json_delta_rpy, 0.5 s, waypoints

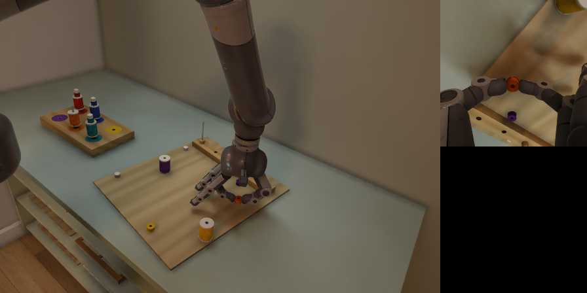R 543 -294 39, 1 0 -100, -37 93 0, 15, tips 0 -21 157, 30 111 168, 0 17 160, -30 111 168. Base. Camera -55 -521 606, 76 37 -53, 49 -87 8

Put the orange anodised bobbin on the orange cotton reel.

{"arm": {"position": {"x": 3.0, "y": 113.4, "z": 45.5}, "rotation": {"roll": -0.2, "pitch": 0.6, "yaw": 0.3}, "grip": 0.00, "thumb": {"thumb_x": 0.0, "thumb_y": 5.4, "thumb_z": -2.1}, "index": {"index_x": 0.0, "index_y": -4.9, "index_z": 3.2}, "middle": {"middle_x": 0.0, "middle_y": -8.7, "middle_z": -3.8}, "ring": {"ring_x": 0.0, "ring_y": -8.6, "ring_z": 5.5}}, "base": {"forward": -0.1, "left": 0.0, "turn_left": 0.0}}
